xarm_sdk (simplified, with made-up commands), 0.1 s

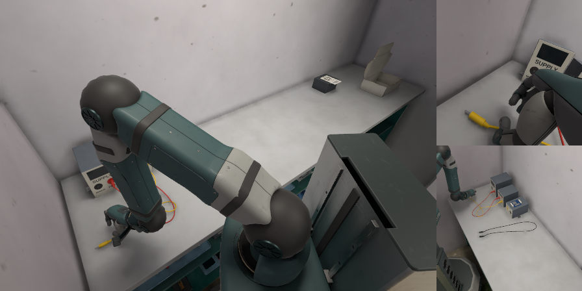R 516 -196 36, 44 11 -89, 60 -77 20, 13, tips 17 27 106, 17 67 108, 6 43 74. Base. Camera 189 206 758, -4 -75 -66, -100 5 1
arm.set_servo_cartesian([515.7, -196.2, 36.4, 167.5, -24.0, 43.2])
arm.set_gripper_position(116)
arm.move_thumb(17.5, 27.2, 106.4)
arm.move_index(17.5, 67.1, 107.7)
arm.move_middle(6.1, 43.4, 74.0)
base.move(0.0, 0.0, 0.0)

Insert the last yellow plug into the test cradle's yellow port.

arm.set_servo_cartesian([526.4, -183.9, 29.6, 172.7, -22.3, 43.0])
arm.set_gripper_position(52)
arm.move_thumb(17.5, 32.1, 106.4)
arm.move_index(17.5, 62.2, 107.7)
arm.move_middle(6.3, 43.7, 74.3)
